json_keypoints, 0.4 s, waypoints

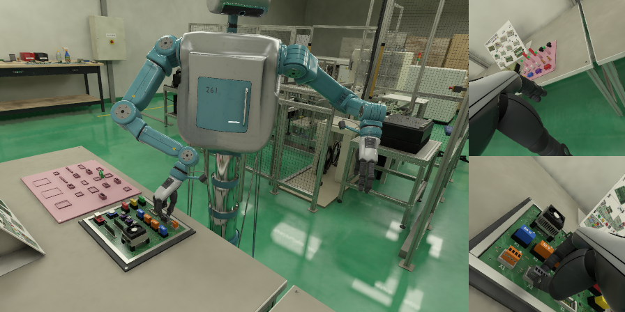R 347 -134 30, 4 -2 -100, 83 -56 4, 0, tips 15 36 123, 17 56 125, 7 45 63. L 256 491 229, 0 0 -100, -100 0 0, 96, tips 15 12 123, 21 -106 124, 4 -106 125. Base. Camera 1145 243 622, -91 -16 -38, -20 98 6
{"right": {"points": [342.7, -131.0, 149.8, 338.7, -128.3, 29.4, 355.3, -139.5, 30.3], "thumb": [15.4, 36.5, 123.3], "index": [16.7, 56.5, 125.0], "middle": [6.8, 44.8, 63.2]}, "left": {"points": [256.4, 491.6, 349.4, 198.3, 491.5, 229.4, 314.3, 491.4, 229.4], "thumb": [15.2, 12.0, 123.1], "index": [21.2, -105.6, 124.2], "middle": [4.1, -106.2, 125.3]}, "base": [0.0, 0.0, 0.000]}

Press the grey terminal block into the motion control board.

{"right": {"points": [341.6, -130.9, 146.9, 338.7, -128.2, 26.5, 355.2, -139.6, 27.6], "thumb": [15.5, 35.2, 123.5], "index": [16.7, 57.6, 125.1], "middle": [6.8, 44.8, 63.3]}, "left": {"points": [256.2, 491.6, 349.3, 198.2, 491.5, 229.3, 314.2, 491.3, 229.3]}, "base": [-0.1, -0.3, 0.000]}
